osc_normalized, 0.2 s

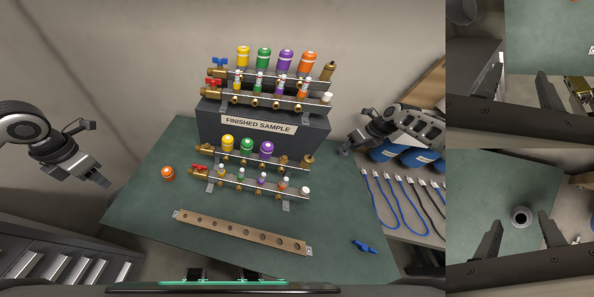R 525 -534 846, 19 4 -98, 19 -98 0, 54. L 318 352 953, 0 0 -100, -42 -91 0, 51. Base. Head 0 50. Camera 117 0 1330, 64 0 -77, 0 -100 0

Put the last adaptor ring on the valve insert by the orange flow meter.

[0.000, 0.000, 0.000, 0.000, 0.000, 0.000, 0.01, 0.000, 0.000, 0.000, 0.000, 0.000, 0.000, 0.07, 0.000, 0.000, 0.000, 0.000, 0.000]
